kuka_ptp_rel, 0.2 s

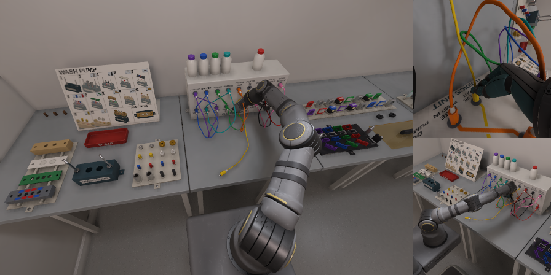R joints 45 69 53 54 -14 55 -140, 657 -130 75, 68 -13 -73, -19 92 -33, 0, tips 21 33 105, 15 45 106, 5 37 55. Torso joints 569. Base. Head -10 51. Camera 12 145 675, 62 -11 -78, -17 -98 0

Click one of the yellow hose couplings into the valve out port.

PTP_REL {A1 -0.98, A2 0.56, A3 -0.10, A4 -2.27, A5 -0.04, A6 1.24, A7 -0.06}
